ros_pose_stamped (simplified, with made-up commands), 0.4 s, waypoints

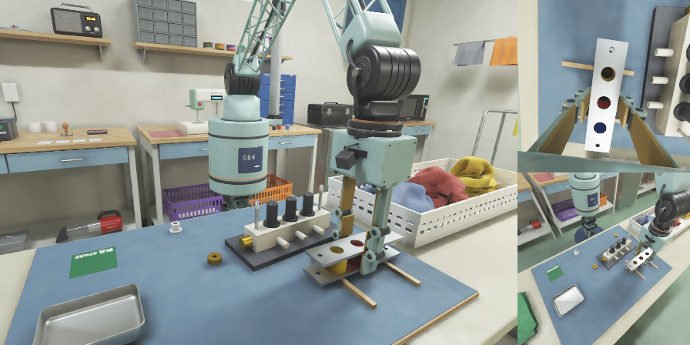R 904 -166 44, 0 0 -100, -100 0 0, 52. Base. Camera 1240 -587 354, -83 47 -29, 49 87 3
pose: {position: {x: 0.9045, y: -0.1657, z: 0.0437}, orientation: {x: 0.706, y: -0.708, z: -0.002, w: 0.000}}
gripper: {position: 0.0524}
base: {forward: 0.0000, left: 0.0000, turn_left: 0.000}

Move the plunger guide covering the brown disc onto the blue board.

pose: {position: {x: 0.9045, y: -0.1657, z: 0.0437}, orientation: {x: 0.707, y: -0.708, z: -0.001, w: 0.000}}
gripper: {position: 0.0705}
base: {forward: 0.0000, left: 0.0001, turn_left: 0.000}
